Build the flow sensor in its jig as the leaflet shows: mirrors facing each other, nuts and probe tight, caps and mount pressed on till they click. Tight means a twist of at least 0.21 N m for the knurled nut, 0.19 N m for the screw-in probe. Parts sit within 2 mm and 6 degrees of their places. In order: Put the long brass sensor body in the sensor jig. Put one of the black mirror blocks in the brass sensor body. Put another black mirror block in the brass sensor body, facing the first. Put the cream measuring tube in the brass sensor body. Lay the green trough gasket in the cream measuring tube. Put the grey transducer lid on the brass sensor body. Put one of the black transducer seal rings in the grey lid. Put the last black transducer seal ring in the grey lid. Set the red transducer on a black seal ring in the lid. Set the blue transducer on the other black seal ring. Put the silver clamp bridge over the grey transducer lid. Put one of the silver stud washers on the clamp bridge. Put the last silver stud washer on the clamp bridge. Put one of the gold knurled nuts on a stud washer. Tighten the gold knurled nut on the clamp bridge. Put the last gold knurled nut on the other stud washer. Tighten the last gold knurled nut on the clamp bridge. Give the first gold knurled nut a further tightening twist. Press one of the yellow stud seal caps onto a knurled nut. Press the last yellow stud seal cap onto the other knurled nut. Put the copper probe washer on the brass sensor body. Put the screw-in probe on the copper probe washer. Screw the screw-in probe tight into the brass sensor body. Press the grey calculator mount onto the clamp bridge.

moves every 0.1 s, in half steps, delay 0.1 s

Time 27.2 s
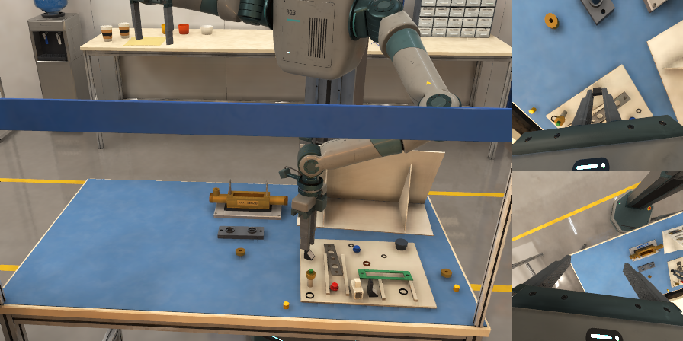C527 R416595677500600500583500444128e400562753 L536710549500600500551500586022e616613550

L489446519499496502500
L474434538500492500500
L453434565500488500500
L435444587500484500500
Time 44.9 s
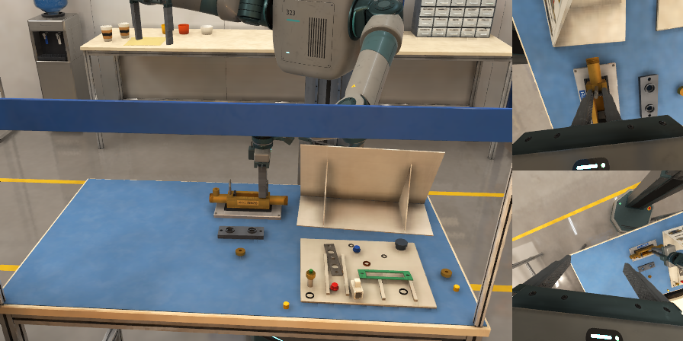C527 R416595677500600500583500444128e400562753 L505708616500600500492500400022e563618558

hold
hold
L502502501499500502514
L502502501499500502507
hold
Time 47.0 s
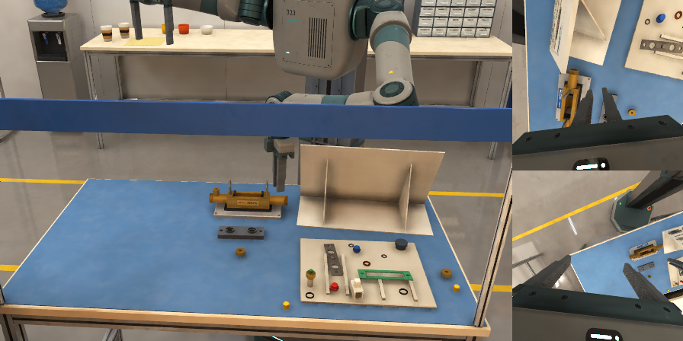C527 R416595677500600500583500444128e400562753 L520690589500600500535501406023e594604546

L569522380500446500500
L569522380497446500500
L569522380497446500500
L567522379500446500500
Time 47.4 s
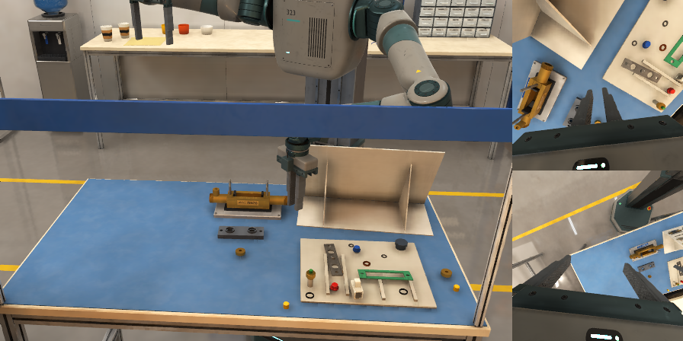C527 R416595677500600500583500444128e400562753 L531694568500600500563501422023e612603546

L567522379500446500500
L567522379500446500500
L568522382497446500500
L568522382497446500500
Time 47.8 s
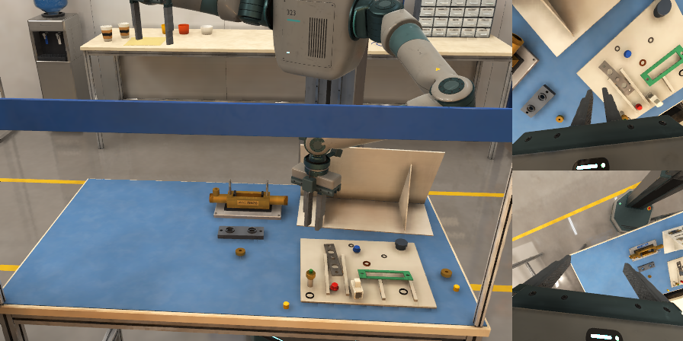C527 R416595677500600500583500444128e400562753 L542698547500600501584501446023e624602548

L568522382497446500500
L566520381500446500500
L566522383500446500500e515498504
L560518394499452502500
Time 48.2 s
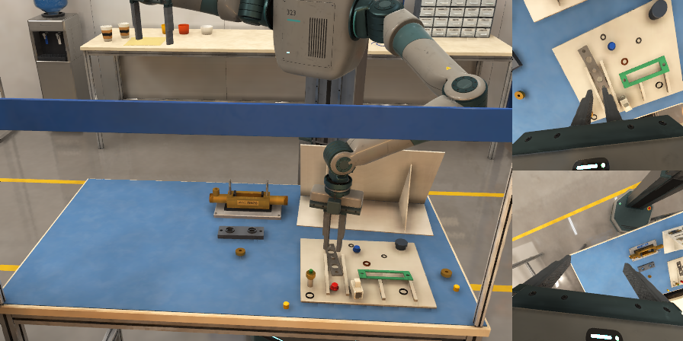C527 R416595677500600500583500444128e400562753 L554702527500600501597500476023e630602550

L552516410497458500500
L541512430497468500500
L530508449498476499500
L520504467500484500500
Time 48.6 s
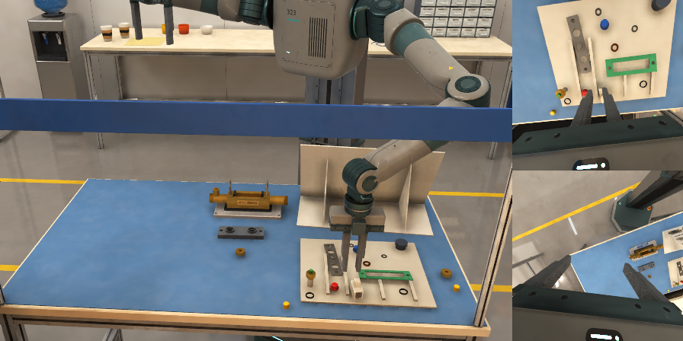C527 R416595677500600500583500444128e401562753 L562705512499600500600501500023e630602550

L511502481
hold
L503498497497498500500
hold
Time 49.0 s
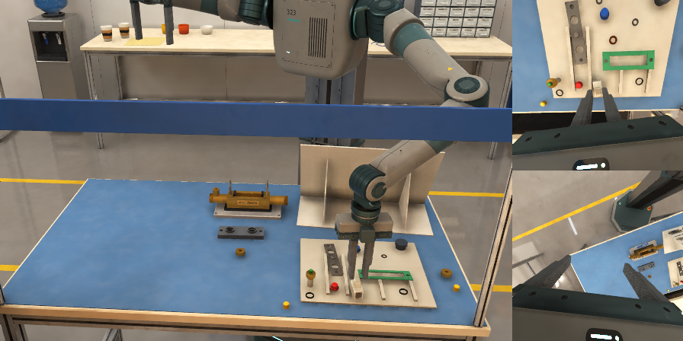C527 R416595677500600500583500444128e401562753 L564706508499600501600501505023e630603550

hold
L502498501500500500500
hold
hold
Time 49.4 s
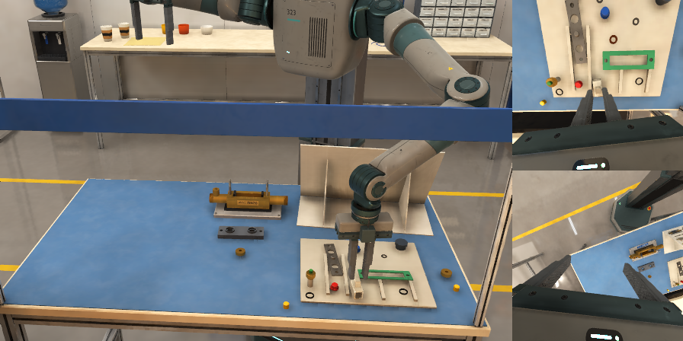C527 R416595677500600500583500444128e401562753 L564706508500600500600500506023e630603550

hold
hold
L500498503
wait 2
L500510503
L502520504500502500500
L502526504
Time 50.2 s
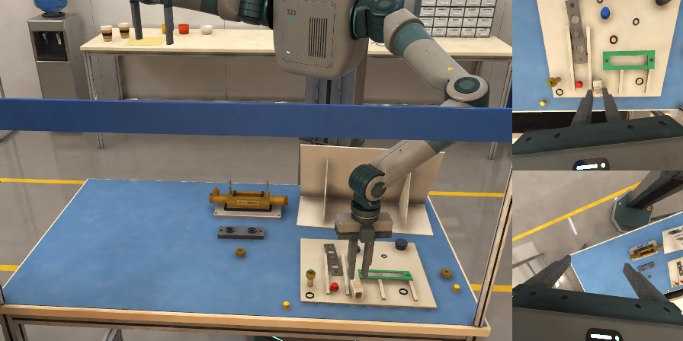C527 R416595677500600500583500444128e401562753 L564707508500600500600500505023e629603550

L503522503
L503514503
hold
L502500501
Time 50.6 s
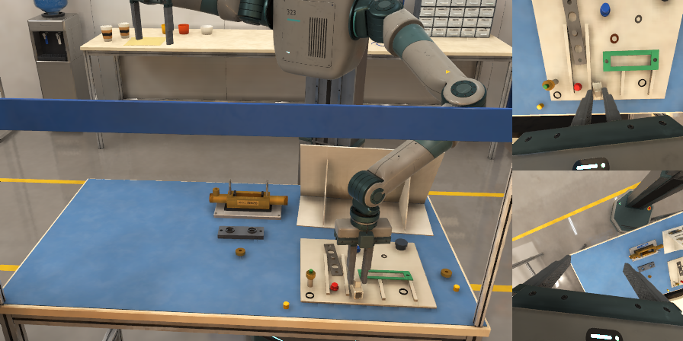C527 R416595677500600500583500444128e401562753 L564711509500600500600500505023e628605550

hold
L502498501500500500486
hold
hold
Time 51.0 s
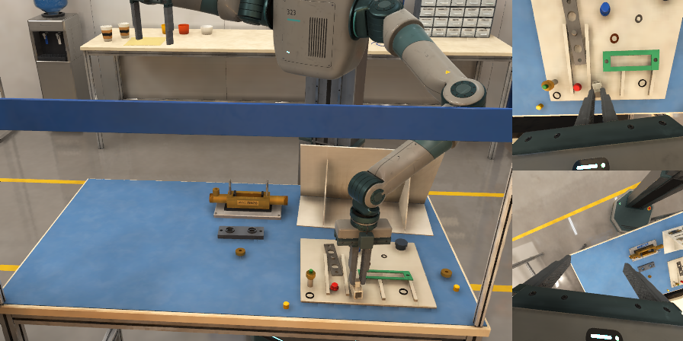C527 R416595677500600500583500444128e401562753 L564711509500600500600500505013e628605550

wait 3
L502484501
L500468503
L493444512500496500500
L484428528500490500500
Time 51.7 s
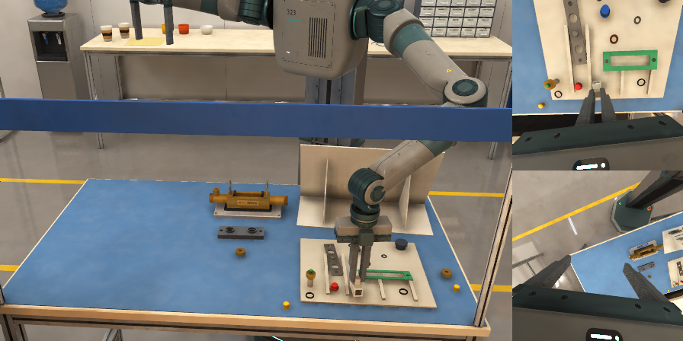C527 R416595677500600500583500444128e401562753 L563706509500600500600500505013e630603550

L465426557500480500500
L452436582501470498500
L438456602501462498500
L430472611501458498500
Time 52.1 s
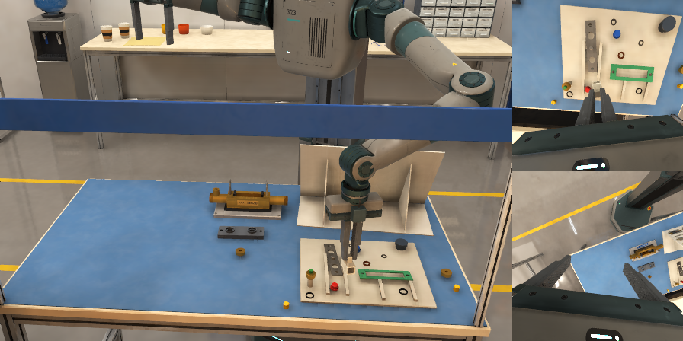C527 R416595677500600500583500444128e401562753 L556695521500600499598500521013e631599549

L428484614502456501500e462510492
L428492617502456501500
L428494617502456501500
L428498617502456501500
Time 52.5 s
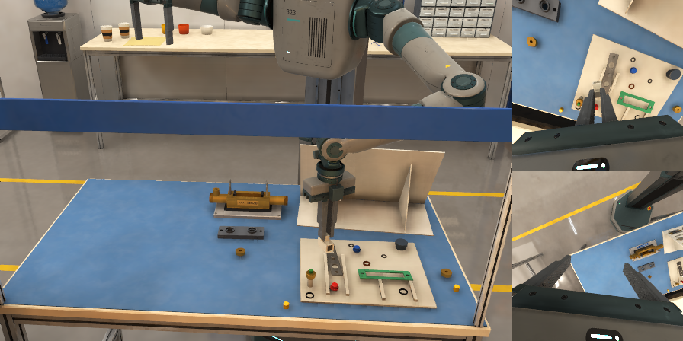C527 R416595677500600500583500444128e400562753 L543694540500600500589500545013e624602548

L428498617502456501500
L428498617502456501500
L428498617500456500500
L427496616500456500500
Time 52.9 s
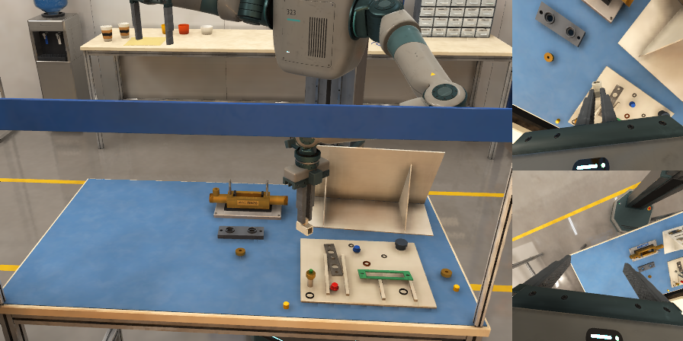C527 R416595677500600500583500444128e400562753 L530693560500600500575500567013e613608548

L428496617500456500500e407542508
L428496617502456501500e403542513
L429498616502456501500
L429498616502456501500
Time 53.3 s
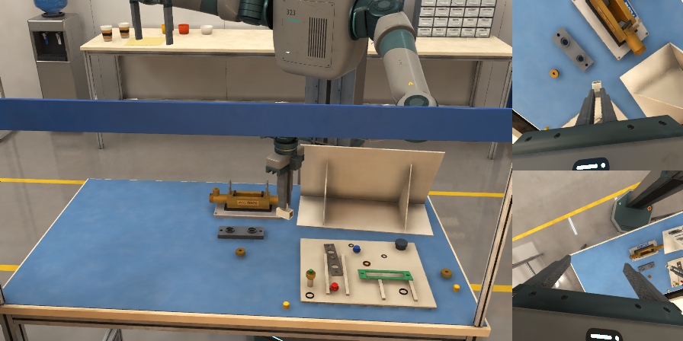C527 R416595677500600500583500444128e400562753 L517693580500600500555500584013e597616550

L429498616502456501500
L428496614500456500500
L431496614500456500500
L432496610499458502500
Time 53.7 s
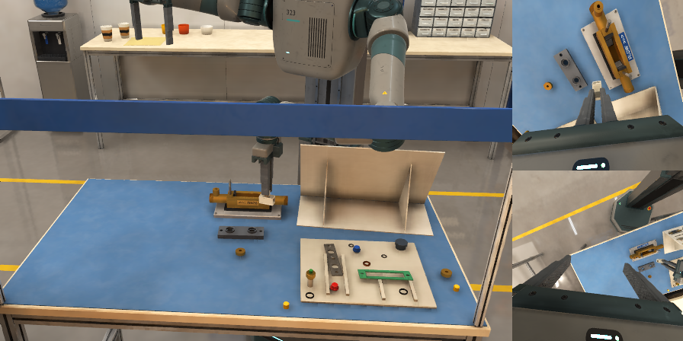C527 R416595677500600500583500444128e400562753 L505693599500600500531500595013e578625557

L441502599499462502500
L449506585499468502500
L463512563502476501500
L477514543502484501500
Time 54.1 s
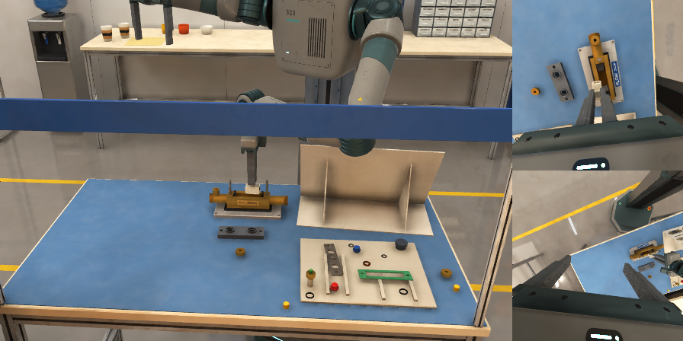C527 R416595678500600500583500444128e400562753 L495694615500600500512500599013e564632566

L488514524
L495512512
hold
L502502501
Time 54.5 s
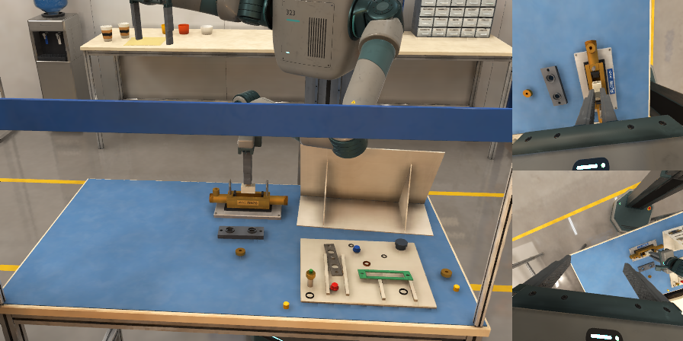C527 R416595677500600500583500444128e400562753 L493696617500600500508500600013e562634568

hold
hold
L504498501500498500500
hold
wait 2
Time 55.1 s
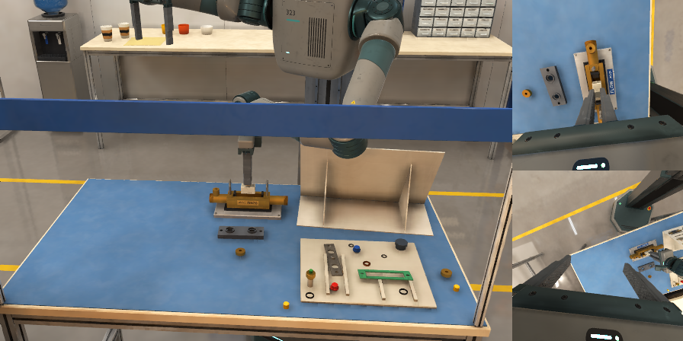C527 R416595677500600500583500444128e400562753 L493696618500600500507500600013e562634568

hold
L503504500
L504512498499500502500
L505516497
L504516498
L503522500
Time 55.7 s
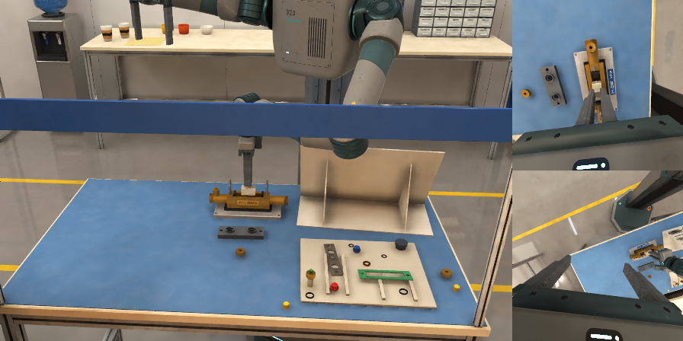C527 R416595677500600500583500444128e400562753 L493699617500600500507500600013e563635568

L503530500
L502536501
L503536500
L503528500
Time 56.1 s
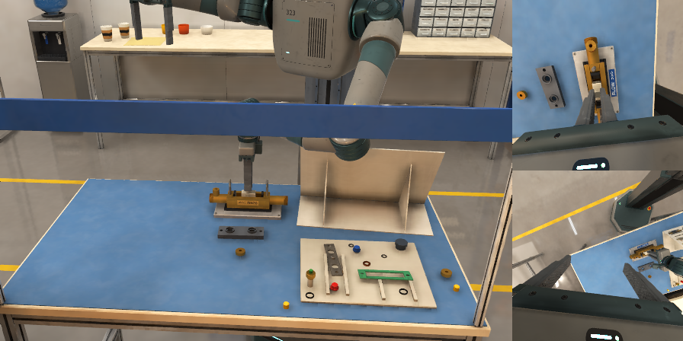C527 R416595677500600500583500444128e400562753 L493704617500600500507500600013e564637570

L503520500
hold
L503504500
hold
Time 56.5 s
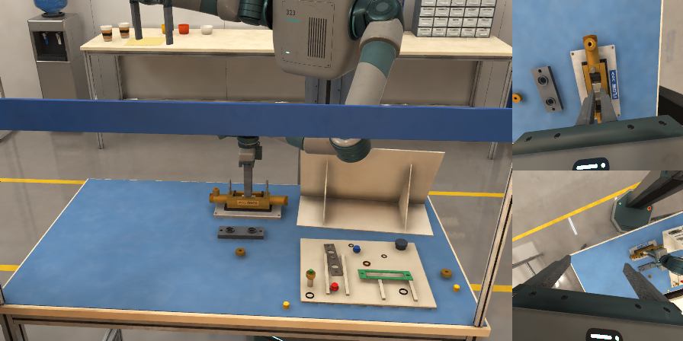C527 R416595677500600500583500444128e400562753 L493707617499600500507500600013e565638570

hold
L503502500500500500514
L503502500500500500507
hold
hold
